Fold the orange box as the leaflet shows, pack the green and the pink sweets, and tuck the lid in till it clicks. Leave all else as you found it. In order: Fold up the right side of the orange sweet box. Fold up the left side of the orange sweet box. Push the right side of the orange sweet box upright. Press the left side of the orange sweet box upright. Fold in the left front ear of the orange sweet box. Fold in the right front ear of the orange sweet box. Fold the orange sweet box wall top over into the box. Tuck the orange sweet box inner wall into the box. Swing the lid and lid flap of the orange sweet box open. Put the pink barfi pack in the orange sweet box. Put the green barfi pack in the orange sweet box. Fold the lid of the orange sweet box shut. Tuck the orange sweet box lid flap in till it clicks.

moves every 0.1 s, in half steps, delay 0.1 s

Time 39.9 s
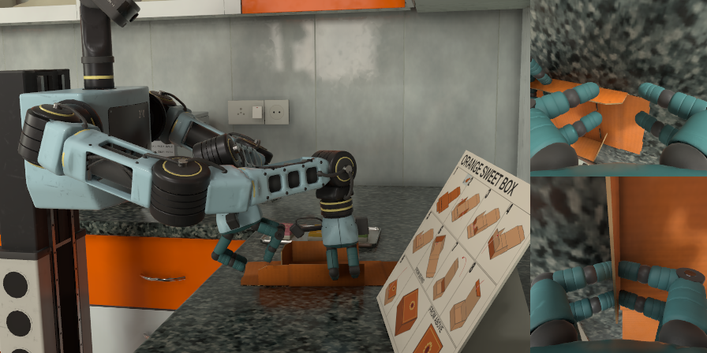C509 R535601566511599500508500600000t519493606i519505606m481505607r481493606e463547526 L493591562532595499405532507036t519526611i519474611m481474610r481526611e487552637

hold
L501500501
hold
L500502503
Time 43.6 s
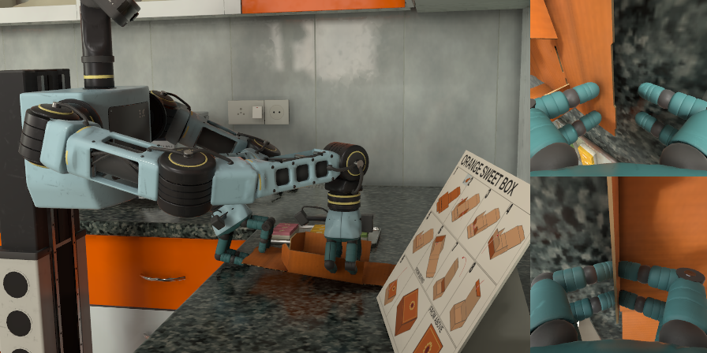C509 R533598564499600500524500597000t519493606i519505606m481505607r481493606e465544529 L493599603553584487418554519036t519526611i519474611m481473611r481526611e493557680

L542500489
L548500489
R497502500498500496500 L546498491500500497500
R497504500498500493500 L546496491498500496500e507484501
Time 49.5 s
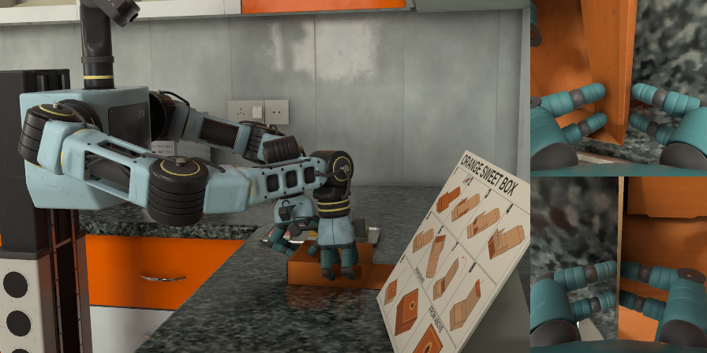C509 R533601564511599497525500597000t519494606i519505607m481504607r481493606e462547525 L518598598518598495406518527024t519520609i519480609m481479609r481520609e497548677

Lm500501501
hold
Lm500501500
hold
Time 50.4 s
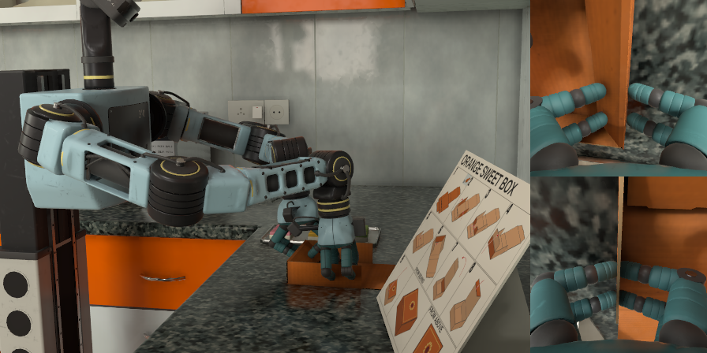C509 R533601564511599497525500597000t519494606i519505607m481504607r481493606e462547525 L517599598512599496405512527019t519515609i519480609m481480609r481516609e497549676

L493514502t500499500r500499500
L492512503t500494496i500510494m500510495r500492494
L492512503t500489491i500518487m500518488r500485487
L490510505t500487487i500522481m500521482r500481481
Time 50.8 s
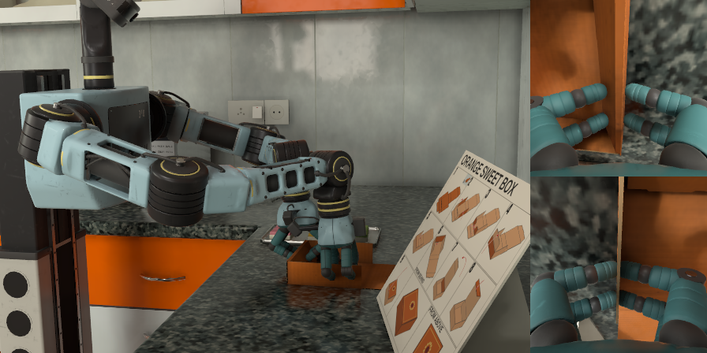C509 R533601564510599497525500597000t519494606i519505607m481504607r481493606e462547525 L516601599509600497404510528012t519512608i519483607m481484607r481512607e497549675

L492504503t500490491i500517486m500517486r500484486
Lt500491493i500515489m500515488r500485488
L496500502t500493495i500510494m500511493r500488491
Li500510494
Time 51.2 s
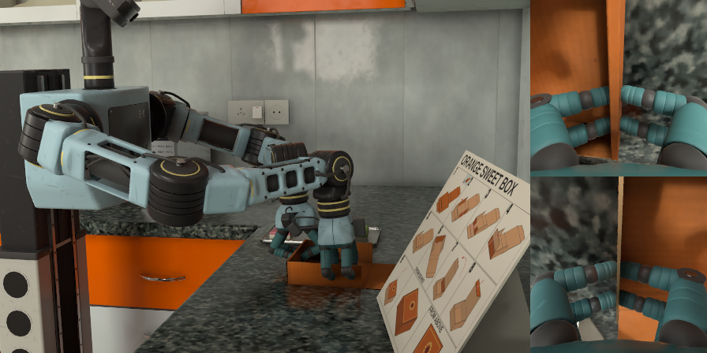C509 R533601564511599497525500597000t519494606i519505607m481504607r481493606e462547525 L516602599509600497404510527000t519507604i519490603m481490603r481507603e497550676

hold
R499504499 Li500511493m500511492
hold
hold
Lm500511491
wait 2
Lt500496497i500508495m500508494r500492494
Lt500499499i500502498m500502498r500497498
Lt500501500i500499500m500499500r500501500
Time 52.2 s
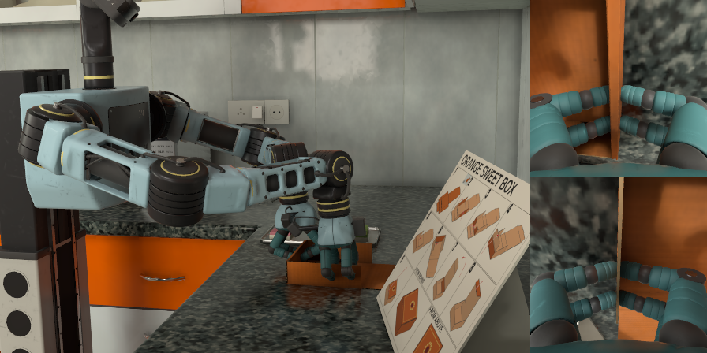C509 R533601565511599497524500597000t519494606i519505607m481504607r481493606e462547525 L516602599509600497404510527001t519507605i519490604m481490604r481507604e497550676

Lt500503500i500497500m500497500r500503500
Lt500506500i500495500m500495500r500507500
Lt500519505i500483507m500483507r500519505
Lt500521510i500475512m500474514r500524511
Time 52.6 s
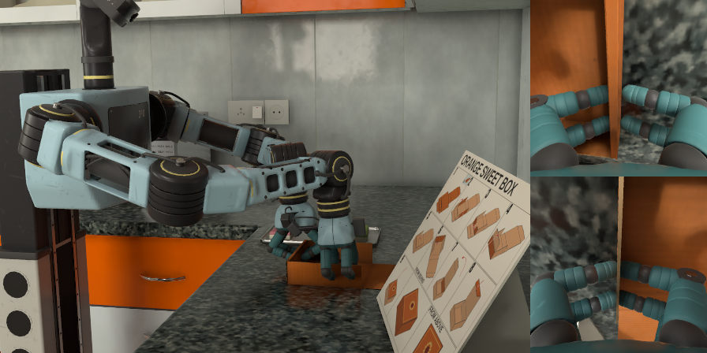C509 R533601565511599497524500597000t519494606i519505606m481504607r481493606e462547525 L515602599510599497404510527010t519512606i519486604m481486604r481511605e497550676

Li500482511m500483511r500518510
Li500491505m500492505
Lt500503502
L499494499
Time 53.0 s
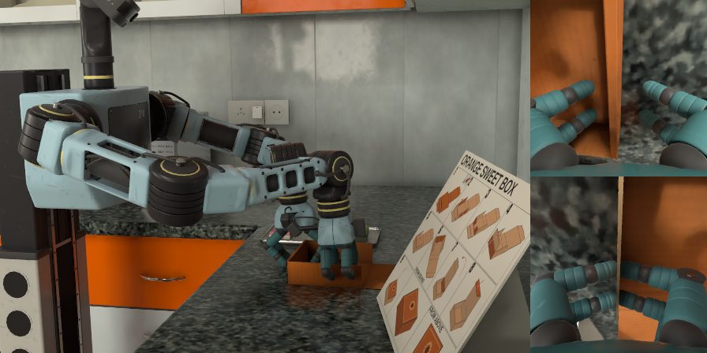C509 R533601565511599497524500597000t519494606i519505607m481504607r481493606e462547525 L515602599510599497404510527047t519531615i519468615m481468616r481531615e496550676

L499474499
L499454499i500499500
L499436501
L499434501e510468498
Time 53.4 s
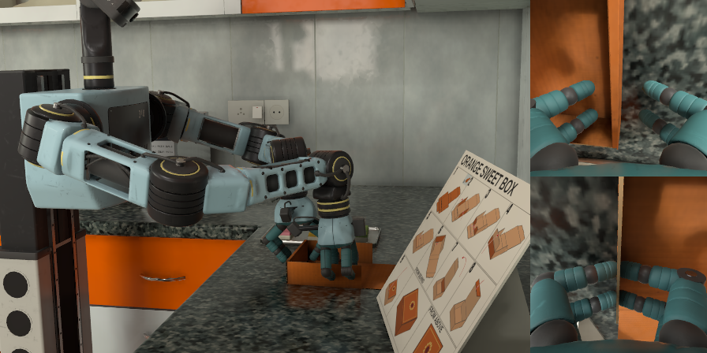C509 R533601565511599497524500597000t519494606i519505607m481504607r481493606e462547525 L515598599510599497404510527047t519532616i519469615m481468615r481531615e497549676

L499450501r500501500
hold
hold
hold
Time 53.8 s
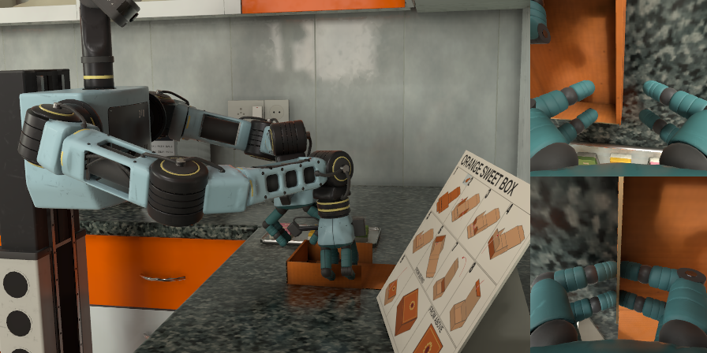C509 R533601565511599497524500597000t519494606i519505607m481504607r481493606e462547525 L515590599510599497404510527047t519532616i519468615m481468615r481532615e498545676

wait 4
L500500497
hold
hold
L500500500
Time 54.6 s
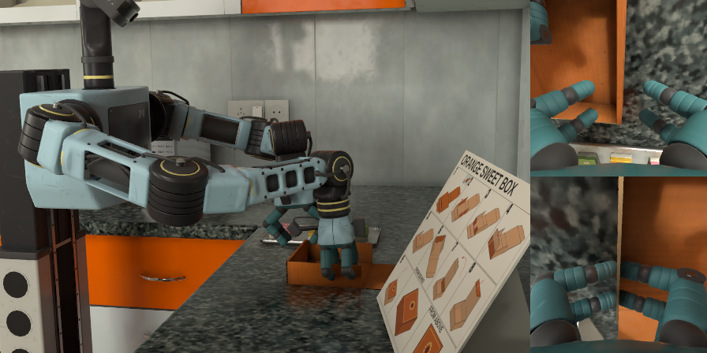C509 R533601565511599497524500597000t519494606i519505607m481504607r481493606e462547525 L515590599510599497404510527047t519532616i519468615m481468615r481532615e498545675

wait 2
R497502500500496500500 L523466516498496490500
R496498502499492499500 L548430530496492480500
R490490505498484490500 L563402535494484473500
R486478509496476478500 L561392531494476471500
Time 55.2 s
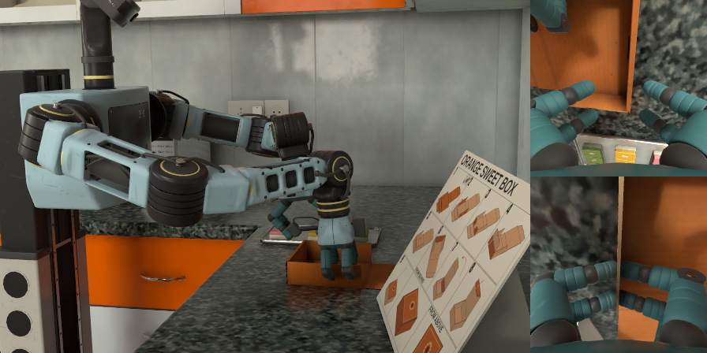C509 R533601564511599497523500597000t519494606i519505606m481504607r481493606e462547525 L520584601515599496405516525047t519532616i519468615m481468615r481532615e498543677

R479468514496470469500 L554390521496470472500
R472464516495464463500 L549388512499464475500
R468464517497462462500 L550390510500462479500e509430481
R467466516499462462500e471502460 L555394514500462482500e506420481
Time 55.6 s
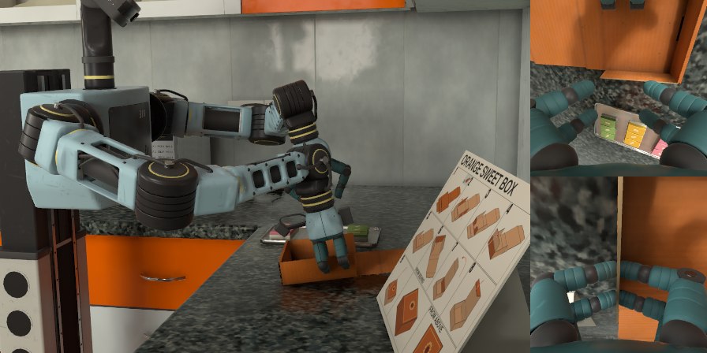C509 R531596567527596498507500600000t519494606i519505606m481504607r481493607e459547519 L529567605530595497405530509047t519532616i519468615m481468615r481532615e499536679

R467466516502464462500e455498446 L565410521500464482500e504428487
R468466514504468463500 L574430526501468484500
R468468512505474462500 L593454522500474494500
R469468507505480462500 L611472514499480504500
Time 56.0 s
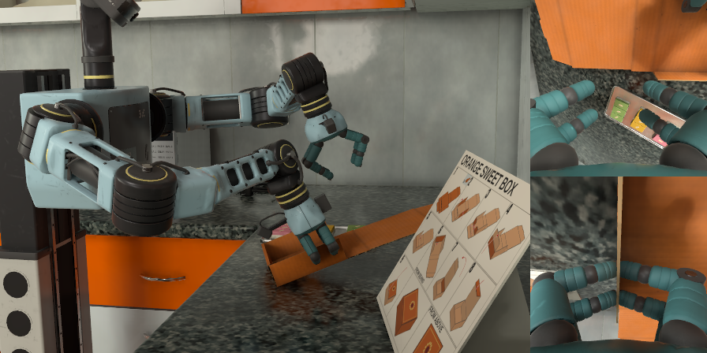C509 R526591569547588505488501599000t519494606i519505606m481504607r481493607e451547510 L540554607538592504408538491047t519532616i519468615m481468615r481532615e500525677

R470472503505488464500 L629484500498488511500
R474472498507494466500m500484481r500517486 L637492489498494514500
R480480498504498474500 L608496487
R487486499 L563498492499500504500
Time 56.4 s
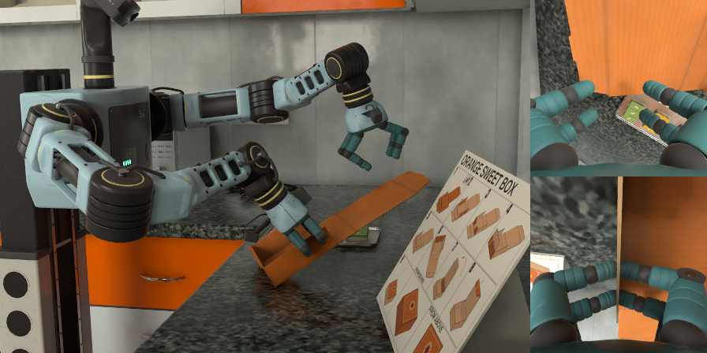C509 R523586570562577511481502598000t519494606i519505606m481504607r481493607e444547503 L560551607530595506406531484047t519532616i519468615m481468615r481532615e500521666

R493494502501500493500
R497496503 L506500503
hold
hold
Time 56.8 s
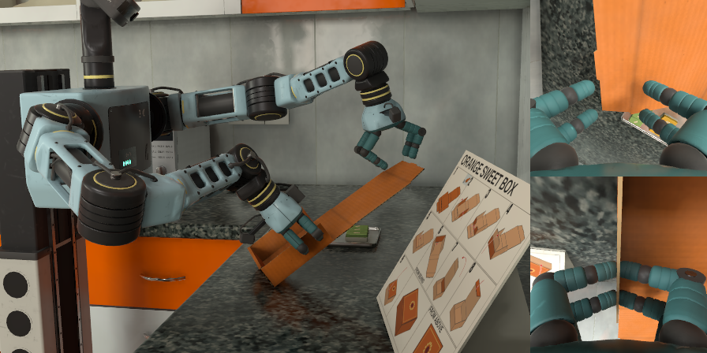C509 R522585570566574511481502598000t519494606i519505606m481504607r481493607e441548501 L566551606529595505406530484047t519532616i519468615m481468615r481532615e499519658

L508518497499504507500
L515532492496504513500
L507538493498504511500
L493532493499502504500
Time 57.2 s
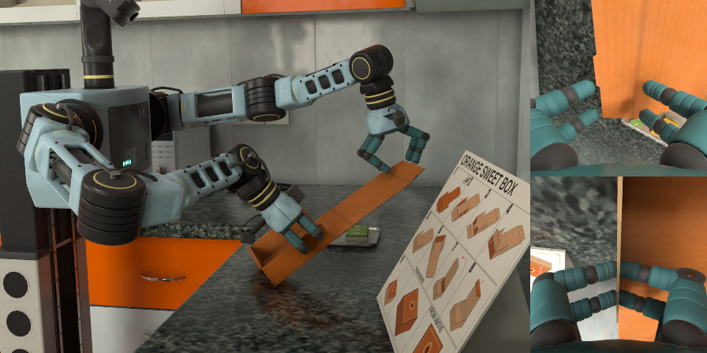C509 R522585569566574511481502598000t519494606i519505606m481504607r481493607e441548501 L567554606526597504405526485047t519532616i519468615m481468615r481532615e498519655

L483518498501502493500
L480508501503500481500
L480500501504500466500e513514560
L482494500507500453500
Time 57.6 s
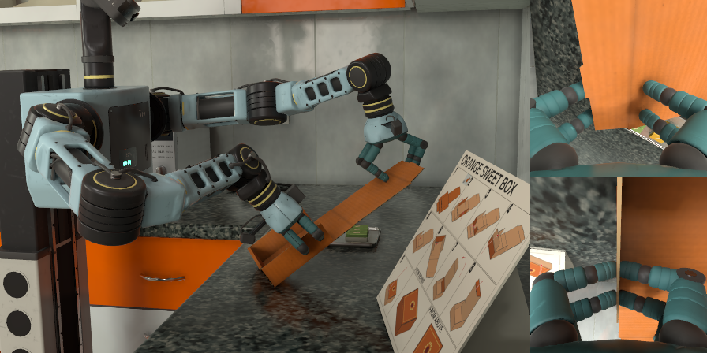C509 R522585569566574511481502598000t519494606i519505606m481504607r481493607e441548501 L566557605530595505406530486048t519532616i519468615m481468615r481532615e499521657

L479494500510500441500
L474494498511502434500t500501500
L469496496511502434500
L464500495508502437500
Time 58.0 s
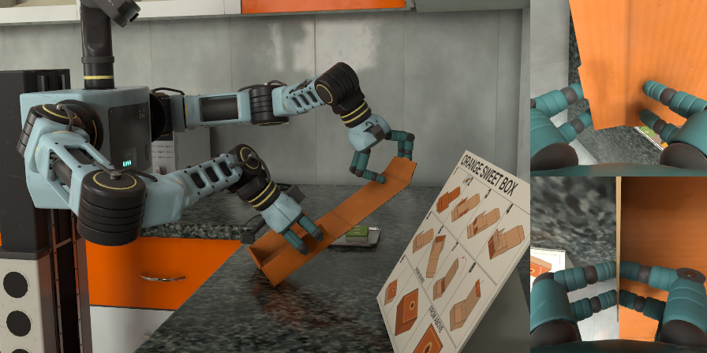C509 R522585569566574511481502598000t519494606i519505606m481504607r481493607e441548501 L564555605558581509420558488048t519532615i519467616m481468615r481532615e500523668

L460506494507502447500
L460512494506500460500
L460518494504500477500
L462522495501500493500
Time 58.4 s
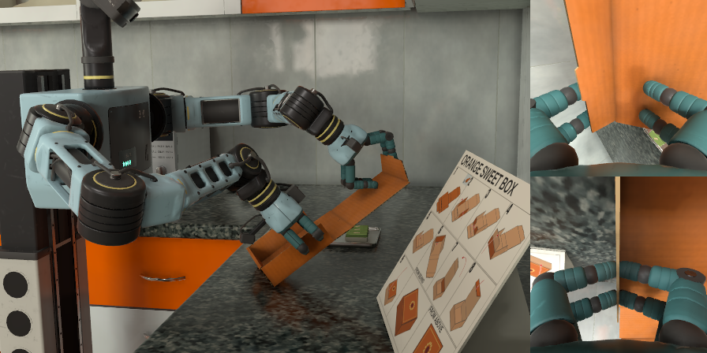C509 R522585569566574511481502598000t519494606i519505606m481505607r481493607e441548501 L558556604578562511439579491048t519532615i519468616m481468615r481532615e501525673

L464524495500500508500
L466526496498500520500i500501499e501506496
L471526496497500527500e501504496
L476522497496500529500m500499500e501502499
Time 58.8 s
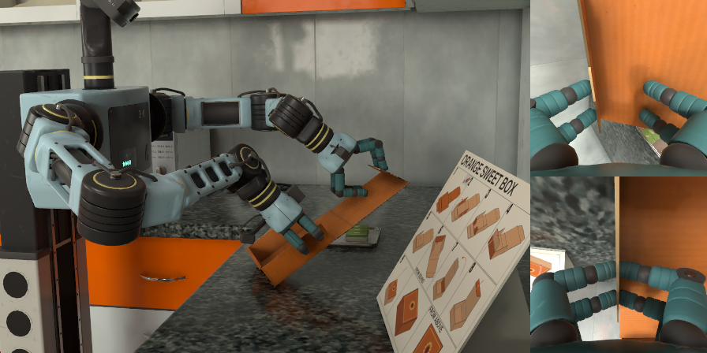C509 R522585569566574511481502598000t519494606i519505606m481505607r481493607e441548501 L553560603576565511436576491048t519532616i519468616m481468615r481532615e501527673

L484514499496500523500
hold
L496502502
hold
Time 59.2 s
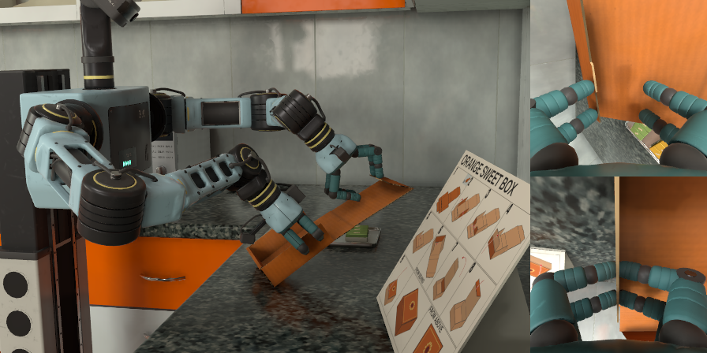C509 R522585569566574511481502598000t519494606i519505606m481505607r481493607e441548501 L551563603568573510428568489048t519532616i519468615m481468615r481532615e501527673

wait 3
L497498503
hold
Li500500501
Li500500501
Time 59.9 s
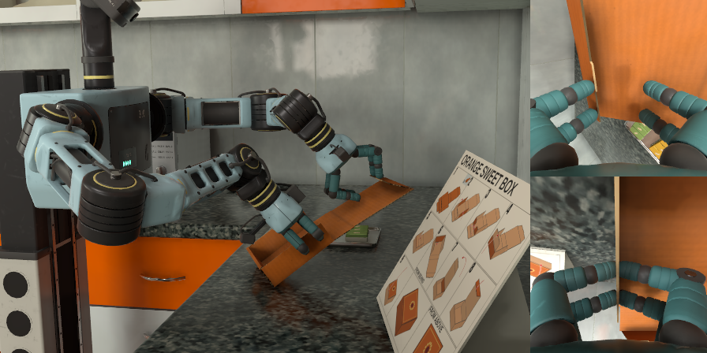C509 R522585569566574511481502598000t519494606i519505606m481505607r481493607e441548501 L551563603567573509427568489048t519532616i519468615m481468615r481532615e501527673

hold
hold
L499494501t500502502i500499501m500498502r500502502
L509470505499500510500t500510512i500485516m500486516r500515516
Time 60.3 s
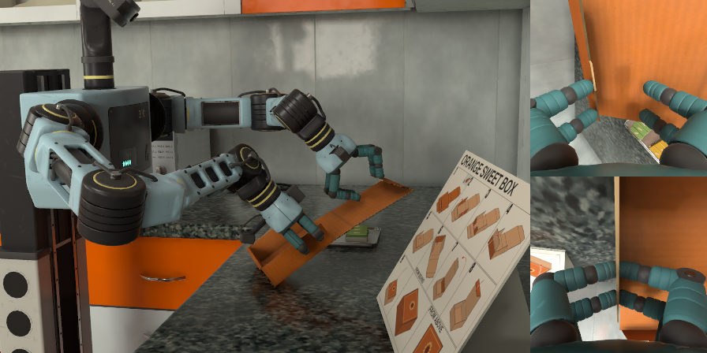C509 R522585569566574511481502598000t519494606i519505606m481505607r481493607e441548501 L551563603567573509427568489049t519532616i519467616m481468616r481532615e501527673

L520448510497500521500t500517515i500477516m500481515r500520515
L529446521493500537500i500478514r500517512
L531464528493500547500t500510505i500491504m500491504
L527494533490500556500i500500499
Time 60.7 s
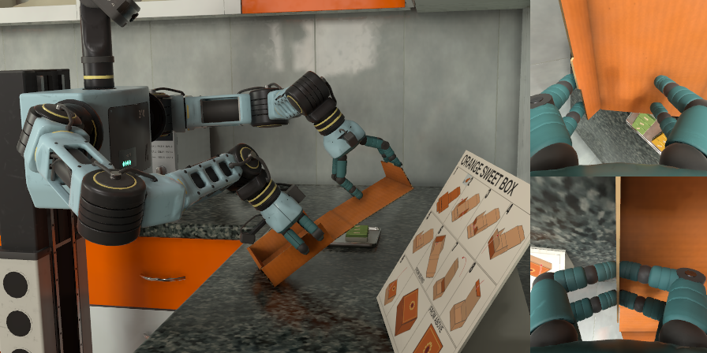C509 R522585569566574511481502598000t519494606i519505606m481505607r481493607e441548501 L554556604558581509420558488087t519548630i519445633m481450630r481550630e501525672

L520518532489500560500
Rt500509494i500483483m500483480r500517484 L508536521490500553500
L493540510492500541500i500501499
R493498502500504500500 L472522499496504526500i500501500
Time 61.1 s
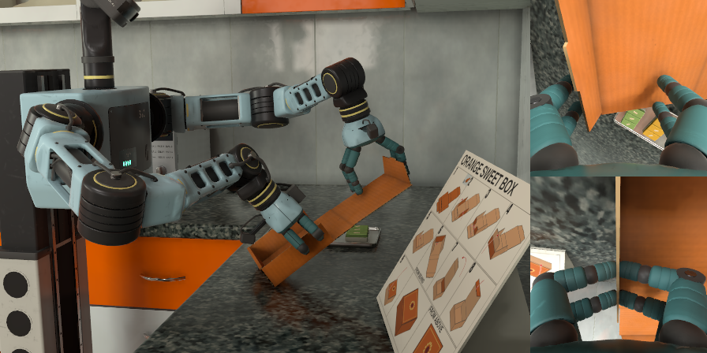C509 R522585569566574511481502598000t519494606i519505607m481505607r481493607e441548501 L556559608530595504406531486087t519551631i519448631m481448631r481552631e501525670

R487498502497508503500 L454496488498508511500
R480504504498514511500 L447478482500514503500
R478514504496520523500 L446474476500520500500
R476526503496526537500 L449482473501526499500e500492500
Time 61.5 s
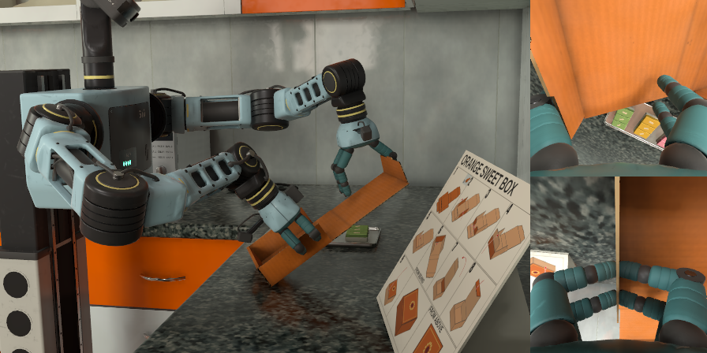C509 R520585569564576508486502599000t519494607i519505607m481505607r481493607e442548502 L550560607523597502403523490087t519551631i519448631m481448631r481552631e501526670

R475538501498530547500 L449494470501530499500e499498504
R472546501500532557500 L440508471500532497500e499504513
R469550502502532561500 L431518472499532499500
R467550500505532561500 L420524479499532499500i500502500
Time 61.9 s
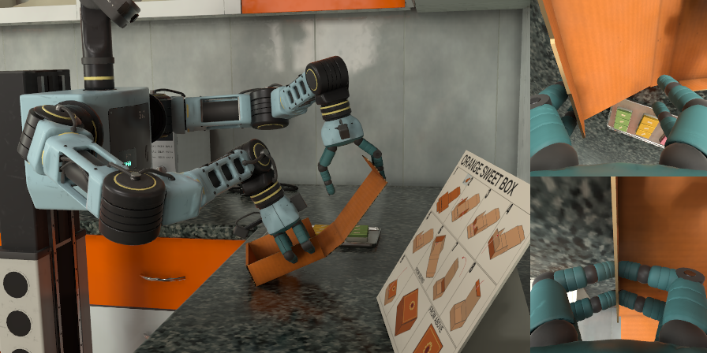C509 R516592569544590499501501600000t519494607i519505607m481505607r481494607e447549507 L542559602525597499403525506088t519551631i519447631m481448631r481552631e501525671

R466548499506530554500 L412526488500528500500i500503500
R470540500507524544500 L405520498500522500500
R476530500506518532500 L408520506500516500500
R484516499504510520500 L441542506500510500500i500502501
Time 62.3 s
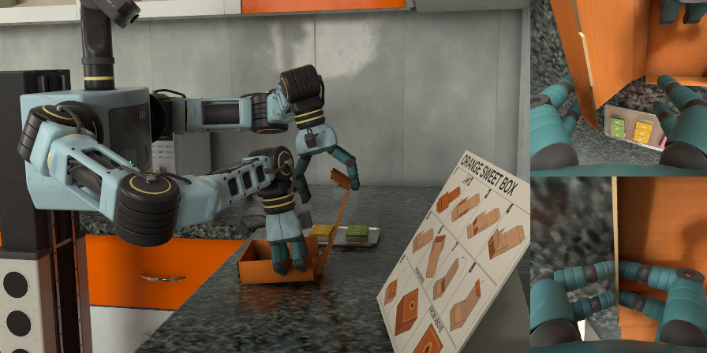C509 R511599569517599497515500599000t519494607i519505607m481505607r481494607e452551512 L529562600526597495406526520087t519551631i519448631m481448631r481552631e500529675

R492508500 L480570501i500502501
L514580496
R499502501500502500500 L527570494
L518552495
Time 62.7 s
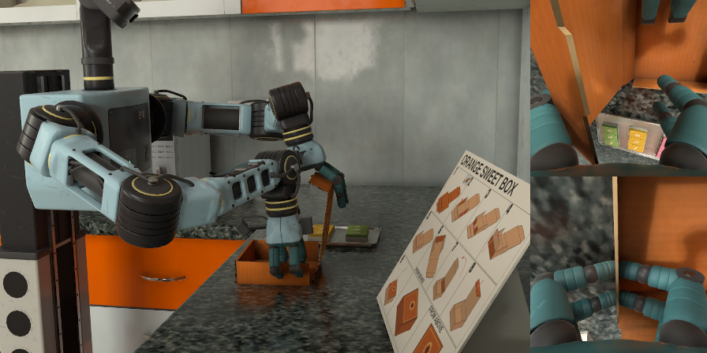C509 R509601569510599498518500598000t519494607i519505607m481505607r481494607e453552513 L525572600526596494406526523086t519551631i519449631m481448631r481552631e500533677

L503546500
L496530502
L503510500
L545472489498500496500e503478484
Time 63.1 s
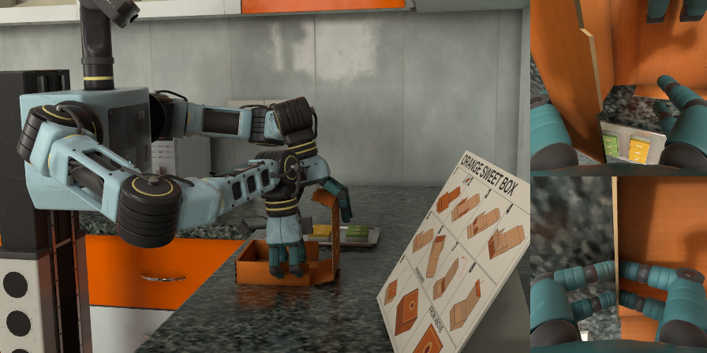C509 R509601569511599498519500598000t519493607i519505607m481505607r481494607e453552513 L526578600525597494406526523086t519551631i519449631m481448631r481552631e500537677

L584438481498500493500i500501500
L584438481498500493500
L553456489i500499500
L522480496
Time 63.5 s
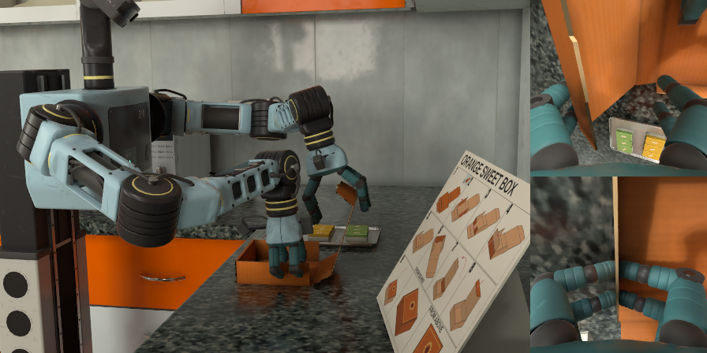C509 R509601569511599498519500598000t519494607i519505607m481505607r481494607e453552513 L537572597527596493407528523085t519551631i519450631m481448631r481552631e500533674

hold
hold
hold
Rt500507495i500487488m500486486r500513489 L499450501t500506500i500494499m500495500r500505500
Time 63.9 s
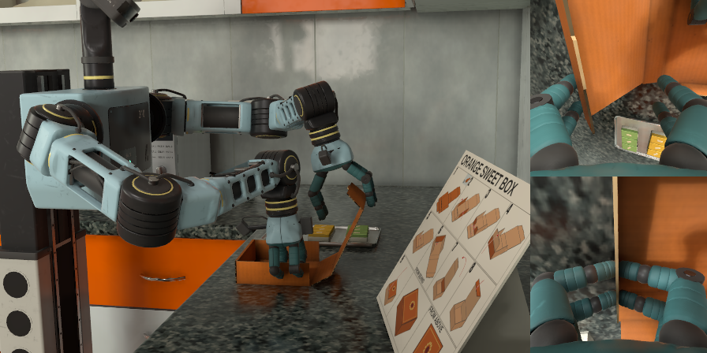C509 R509601569511599498519500598000t519494607i519505607m481505607r481494607e453552513 L539570597528596493407529523086t519551631i519449631m481448631r481552631e500531672

Rt500503499i500495497m500495496r500505497 L499406501t500513500i500487499m500488500r500512500
Rt500499500i500501500m500501500r500499500 L497394503501504499500i500488500
Rt500497500i500503500m500503500r500497500 L491418510504512501500t500507500
Rt500495500i500505500m500505500r500495500 L467470548510534504500
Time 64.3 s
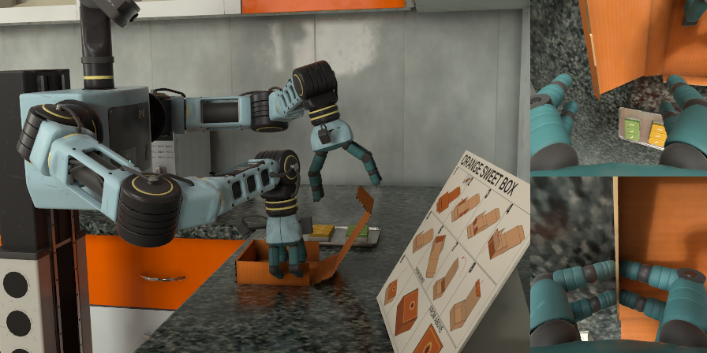C509 R509601569511599498519500598000t519492607i519506608m481506608r481492607e453552513 L539558597529596493407529523109t519563631i519438631m481438631r481562631e501527671

Rt500483501i500519500m500519500r500483501 L442512591517556508500
Rt500479505i500525504m500525504r500478505 L424542626522574509500e481522626
R497494503t500485505i500518505m500518505r500484505 L418552639523582510500
R497472500i500509504m500509504 L418558642523588513500
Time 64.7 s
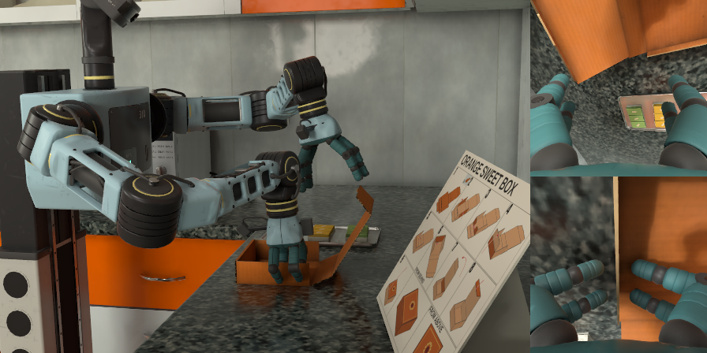C509 R509601569511599498519500598033t519475610i519524610m481524610r481476610e453552513 L531559610524597493418524551111t519564631i519436631m481436631r481564631e500527682

R499448499i500502502m500502502 L424560641525590514500
R499432499 L431562642523594516500
R494428495 L438564643521596516500
R467432473499502501500e487468472 L444564646519600517500
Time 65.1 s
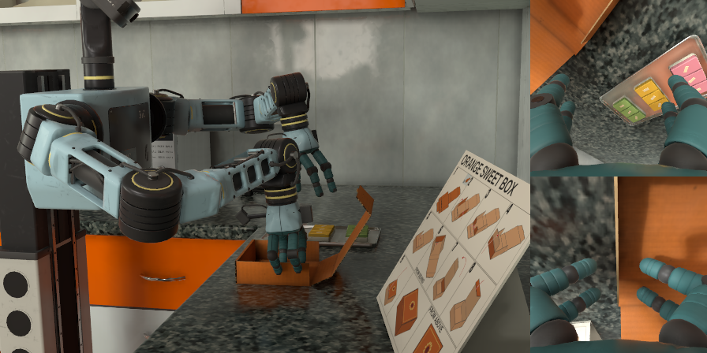C509 R509594569511599498519499598041t519472613i519528612m481528612r481472612e453550513 L520568632516599495451512586111t519564631i519436631m481436631r481564631e492531703

R436436445500504503500 L448564647516602518500
R410442421500506503500 L451564647515604519500
R395444408502508504500 L453562638514600518500
R390446404 L466546601509574514500
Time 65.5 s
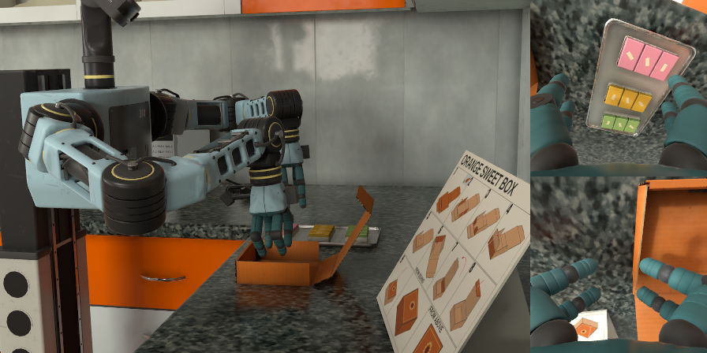C509 R500584562511599498521499598041t519472613i519528613m481528612r481472612e448545506 L513578655506600497503502600111t519564631i519436631m481436631r481564631e477532722

R389446402500504506500 L479526559
R389446402499502507500
R393450406
R421464432
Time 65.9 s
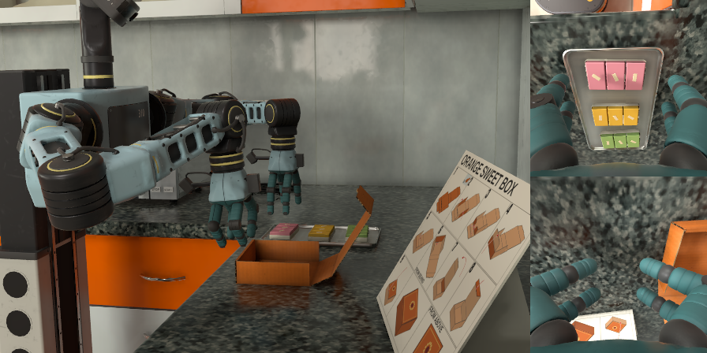C509 R483575547509600499523499597041t519472613i519528613m481528612r481472612e431540494 L509583665501600499528500596111t519564631i519436631m481436631r481564631e467531729

R451478461
hold
hold
hold
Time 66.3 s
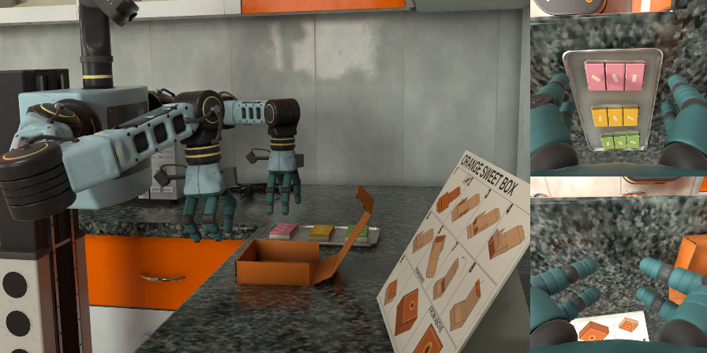C509 R475572540508600498523500597041t519472613i519528613m481528612r481472612e419536489 L509583665500600500528500596111t519564631i519436631m481436631r481564631e467531729

hold
R497500500
hold
L497514497
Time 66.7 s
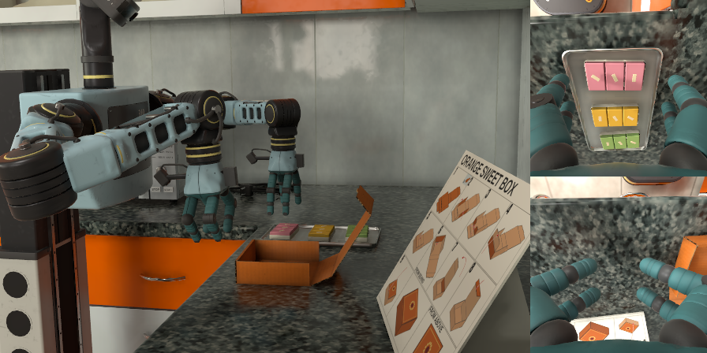C509 R475572540507600498523500597041t519472613i519528613m481528612r481472612e419536489 L509583665500600500528500596111t519564631i519436631m481436631r481564631e467531729

L494538492
L491558489
L492564490
L494556495
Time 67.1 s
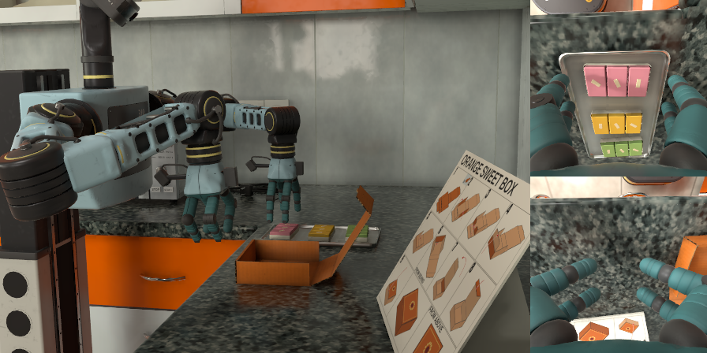C509 R475572540507600498523500597041t519472613i519528613m481528612r481472612e419536489 L509589664500600500528500596111t519564631i519436631m481436631r481564631e468532729

L497546500
L497532500
hold
L497508500
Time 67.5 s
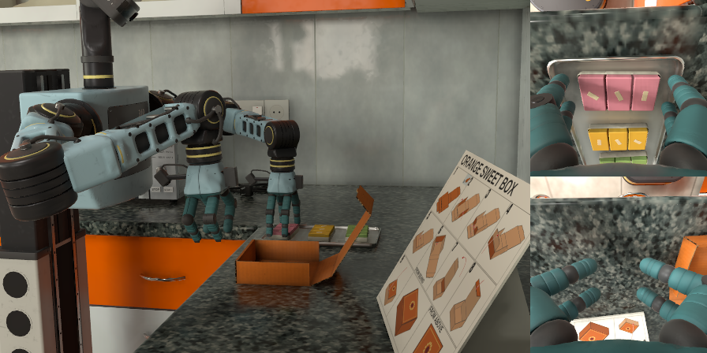C509 R475572540507600498523500597041t519472613i519528613m481528612r481472612e419536489 L508596663500600500528500596111t519564631i519436631m481436631r481564631e468534728

hold
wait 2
Lt500489500i500511500m500511500r500489500
Lt500496501i500505501m500506502r500494502
Lt500496500i500503500m500504500r500496500
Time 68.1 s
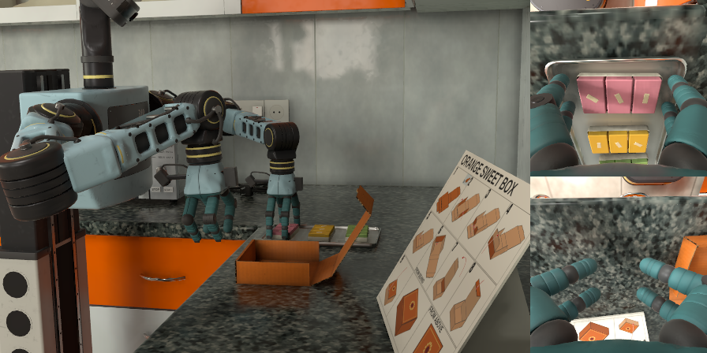C509 R475572540507600498523500597041t519472613i519528613m481528612r481472612e419536489 L508597663500600500528500596108t519562631i519438632m481438631r481562631e468535728

Lt500496500i500503500m500504500r500496500
Lt500496499i500503499m500503499r500497499
Lt500496499m500503499r500497499
Lt500499501i500502501m500503501r500498501
Lt500495502i500508502m500509502r500491502
